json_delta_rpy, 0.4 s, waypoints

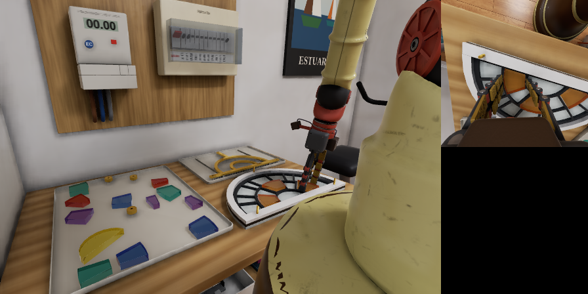R 275 -455 39, 15 -5 -99, 3 100 -5, 57. Base. Camera 92 251 361, 57 -76 -30, -80 -60 0

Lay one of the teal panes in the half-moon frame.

{"arm": {"position": {"x": 5.9, "y": 4.7, "z": 8.8}, "rotation": {"roll": -0.4, "pitch": 0.0, "yaw": 2.0}, "grip": 0.51}}
